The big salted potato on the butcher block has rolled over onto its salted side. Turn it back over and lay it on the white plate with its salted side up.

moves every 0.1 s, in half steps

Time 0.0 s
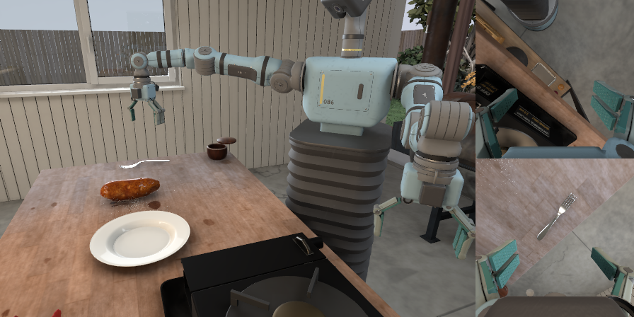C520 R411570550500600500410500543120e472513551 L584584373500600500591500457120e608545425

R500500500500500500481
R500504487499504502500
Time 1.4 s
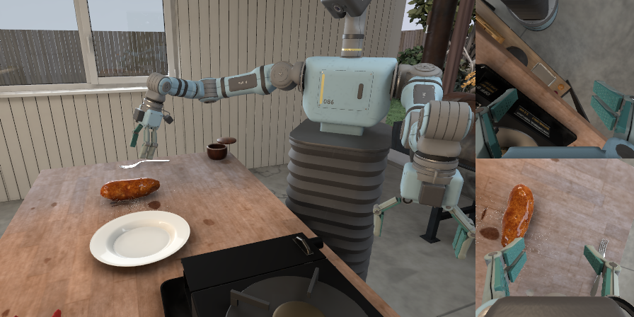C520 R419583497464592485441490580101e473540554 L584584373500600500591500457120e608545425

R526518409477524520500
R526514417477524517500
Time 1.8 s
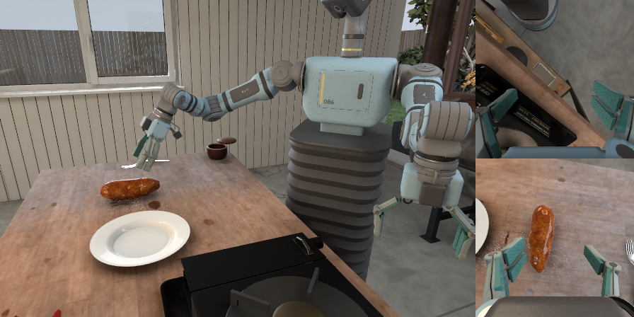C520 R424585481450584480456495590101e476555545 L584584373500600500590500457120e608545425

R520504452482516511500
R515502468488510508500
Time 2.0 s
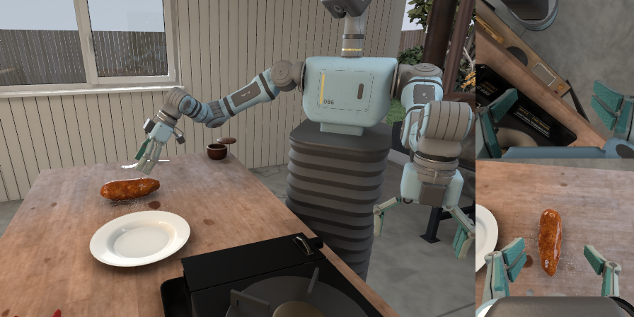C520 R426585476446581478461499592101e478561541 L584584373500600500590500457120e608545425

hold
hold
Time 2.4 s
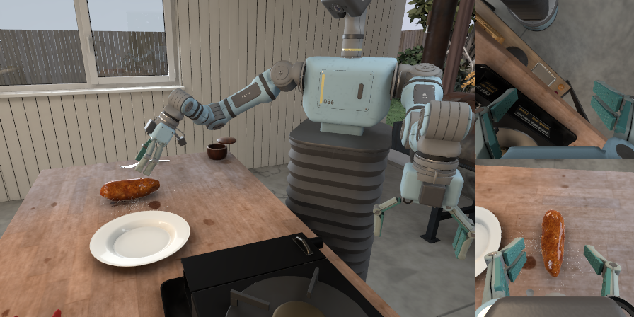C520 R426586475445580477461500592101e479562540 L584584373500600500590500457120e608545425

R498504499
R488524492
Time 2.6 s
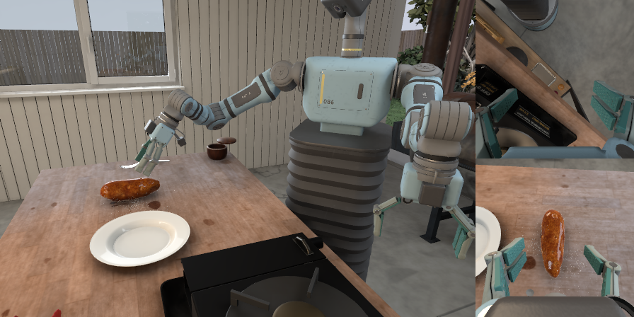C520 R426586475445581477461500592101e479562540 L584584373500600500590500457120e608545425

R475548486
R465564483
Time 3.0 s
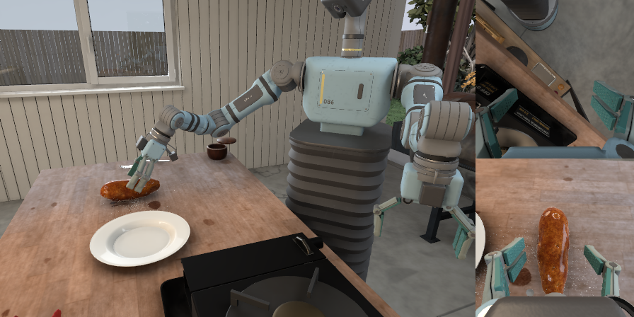C520 R419599472446581478461500592101e482567533 L584584373500600500591500457120e608545425

R476546488
R487526494
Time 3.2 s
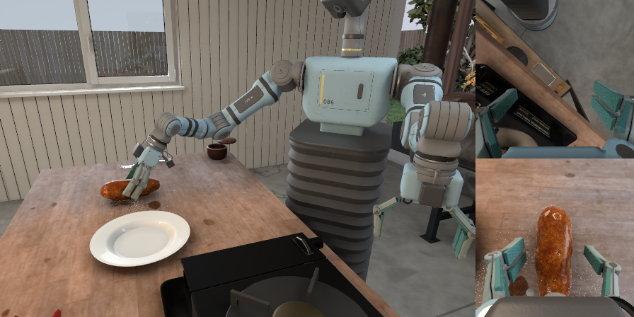C520 R416604470446581478461500592101e483569530 L584584373500600500591500457120e608545425

R494514498499500502460
R497506500499500502460
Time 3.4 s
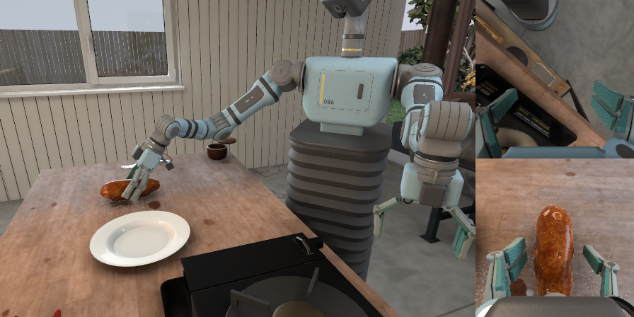C520 R416605470446581477461500592092e484569530 L584584373500600500590500457120e608545425

R498504499500500500460
R498502499500500500470
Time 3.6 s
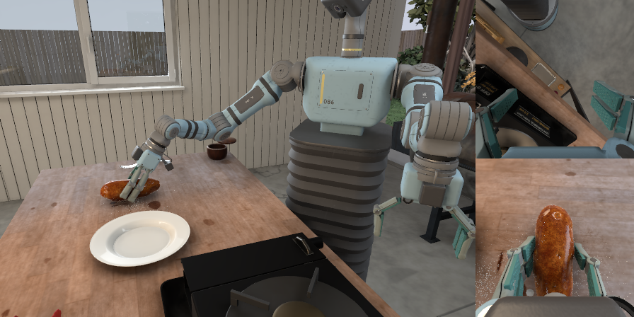C520 R416605470446581477461500592062e484569529 L584584373500600500590500457120e608545425

hold
hold
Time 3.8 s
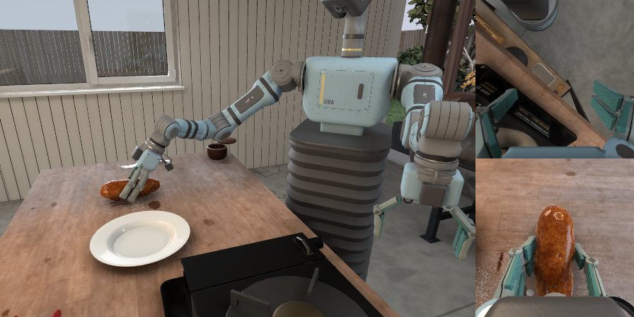C520 R416605470446581477461500592062e484569529 L584584373500600500590500457120e608545425

R503464497500498500500 L484494510505504510482
R512430489501490498500 L466490518511508520500
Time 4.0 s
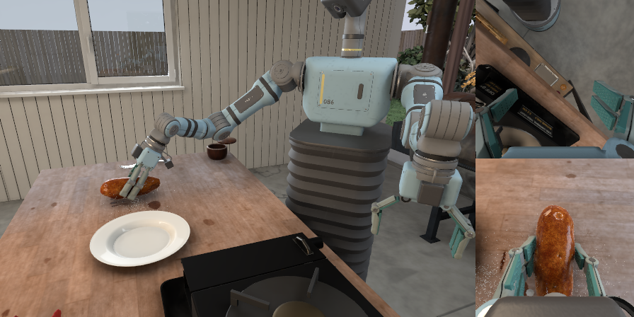C520 R416603470446581477461500592062e484569529 L582584374498600501590502457120e608545425

R539414470504470495500 L452484525516512530500
R573422452507450492500 L446480530518514537500
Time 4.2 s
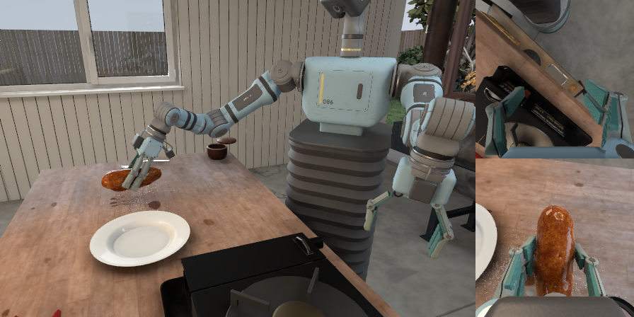C520 R419595467450582474453500588062e482566529 L577583376489599507588513454102e608543424

R597438439508434494500 L442474534520514541500
R610454434505424494500 L442472537520514544500
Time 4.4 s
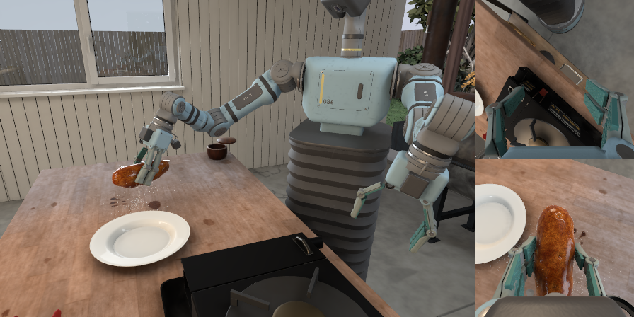C520 R431588460461585464430498571062e481565528 L570579380473595516581532450102e609542424

R610466434501422496500 L445470537520514544500
R610468436500422497500 L443470538519514543500
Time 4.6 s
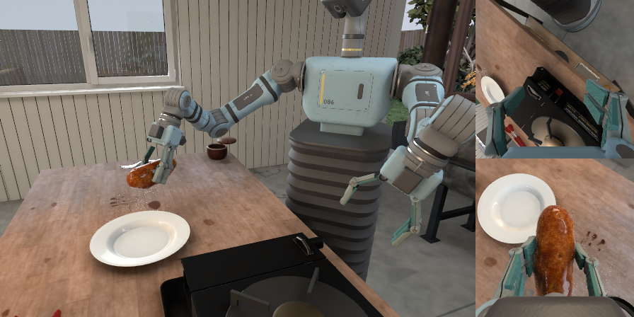C520 R442585453473585455413498550062e481565526 L564577384460589524572546449102e610542423

R612468438496422499500 L441468539518514544500
R615466440492420501500 L442468540519514545500
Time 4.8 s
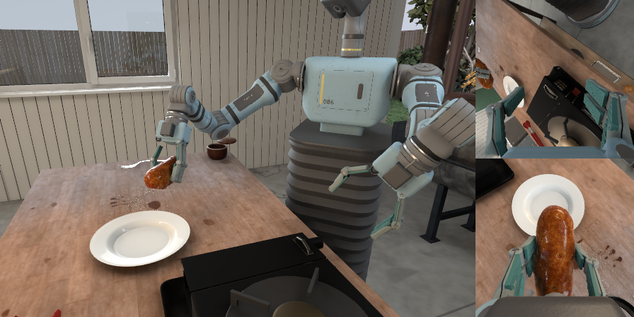C520 R453582447486585449403499525062e482566523 L558573388449580531562559449102e610543423

R616464442489422501500 L445468540519512545500
R618464443485422503500 L445466540518510544500
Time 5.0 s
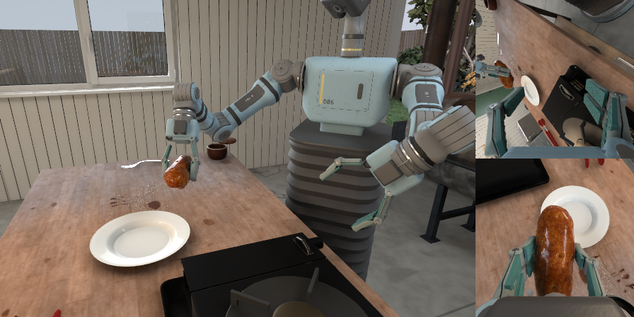C520 R465579441500583444400499498062e484567519 L552570392439570538550571450102e610544423

R616464444480424504500 L444466541518510544500
R617464447478426505500 L446466541518510544500
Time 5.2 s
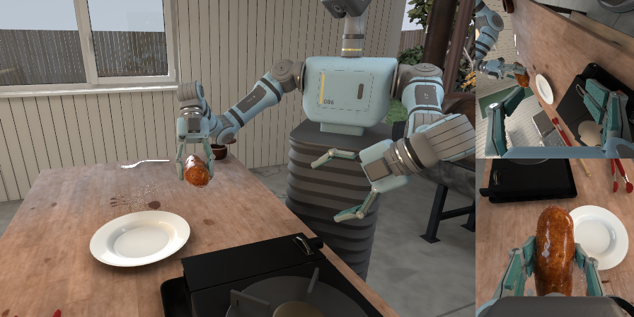C520 R477576436514579440404496472062e486568514 L546567396432558545537580453102e610545424

R617462450475426505500 L448466539518508544500
R611462453472430505500 L452468538516506540500
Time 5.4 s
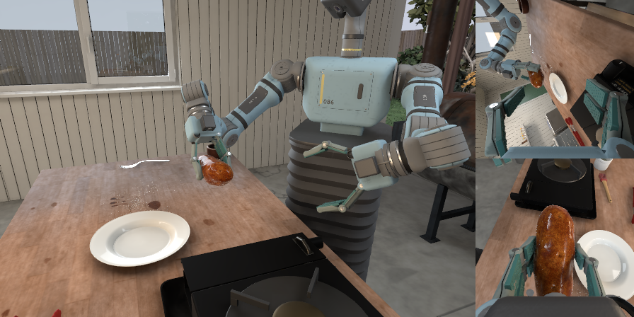C520 R488572430528574439414490449062e490569508 L541564400425545549524587457102e609547425

R602464458472438505500 L455474537514504536500
R591468465473448503500 L455478537512502532500
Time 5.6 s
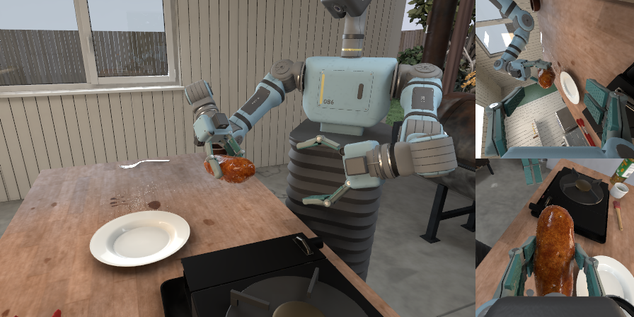C520 R496570427537570439424485437062e493570503 L537562403422536552515590460102e608550427

R573472473476458503500 L459484533510502525500
R558476481480466502500 L462490528507502516500
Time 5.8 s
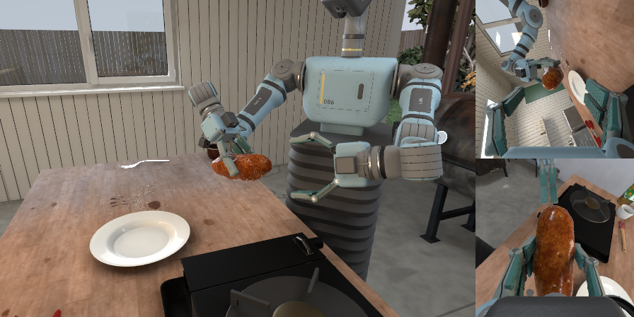C520 R504568424545566440435479427062e496570499 L533560406420527554506593463102e606552429

R535484490487480500500 L477496517503500508500
hold
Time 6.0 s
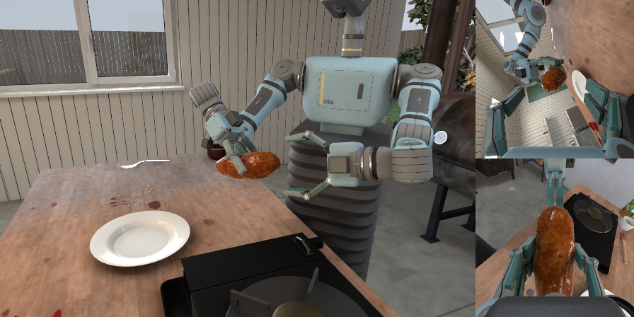C520 R508566423551563441441475423062e498570497 L529560408419523554503594465102e605553430

hold
hold
hold
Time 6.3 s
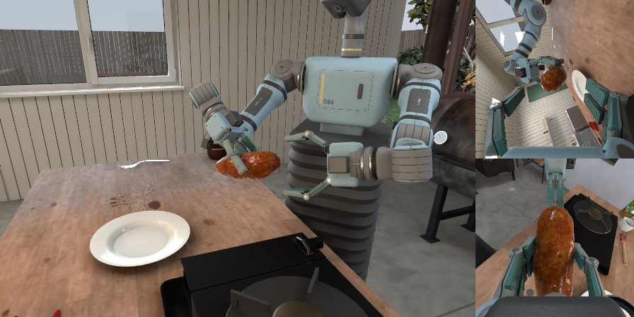C520 R508566423551562441441475423062e498570497 L530560408419523554503594465102e605553430

hold
R502496501 L503500503
hold
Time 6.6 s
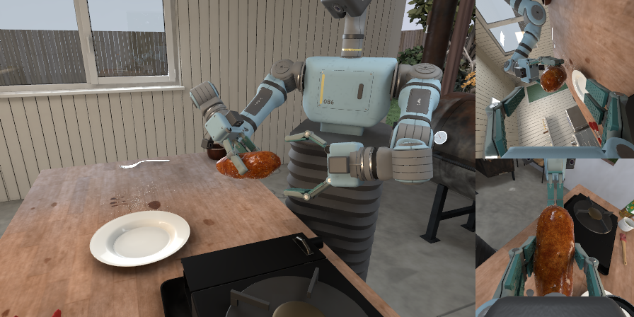C520 R508566423551562441441475423062e498570497 L530560408419523554503594465102e605553430

hold
hold
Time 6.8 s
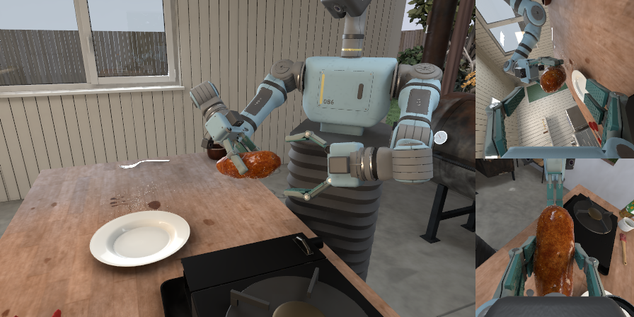C520 R508566423551562441441475423062e498570497 L530560408419523554503594465102e605554430

L474506518
L447512537
